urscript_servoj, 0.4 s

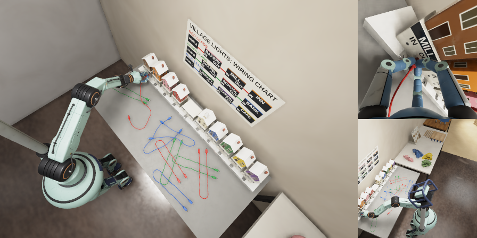R joints -29 59 75 59 -31 17, 719 293 62, 86 -1 -51, 25 -87 43, 3, tips 0 -13 145, 3 2 141, -10 7 144. Torso joints 285. Base. Camera 320 -430 1247, 27 23 -93, 74 -67 5
servoj([-0.5013, 1.0286, 1.3126, 1.0341, -0.5487, 0.3031])
rq_move(249)
set_thumb([0.000, -0.013, 0.145])
set_index([0.003, 0.002, 0.141])
set_middle([-0.010, 0.007, 0.144])
set_torso([0.285])
set_base([0.000, 0.000, 0.0000])

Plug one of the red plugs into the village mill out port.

servoj([-0.4976, 1.0394, 1.2938, 1.0379, -0.5431, 0.2960])
rq_move(255)
set_thumb([0.000, -0.008, 0.142])
set_index([-0.002, -0.001, 0.138])
set_middle([-0.003, 0.002, 0.140])
set_base([0.000, 0.000, -0.0002])
